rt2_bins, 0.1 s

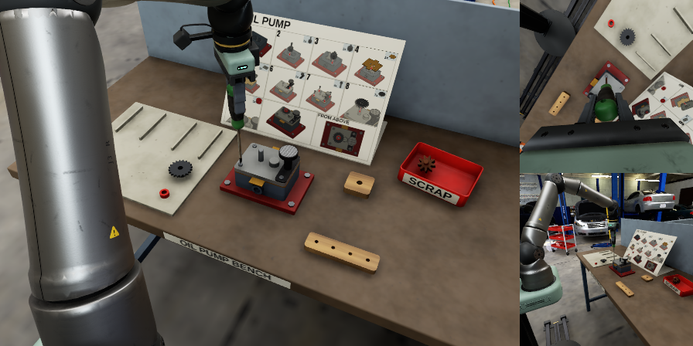R 562 128 250, 1 0 -100, 72 70 0, 33. Camera -47 -217 741, 64 31 -70, 43 -90 -1

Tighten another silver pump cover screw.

0 128 128 128 128 129 172 253
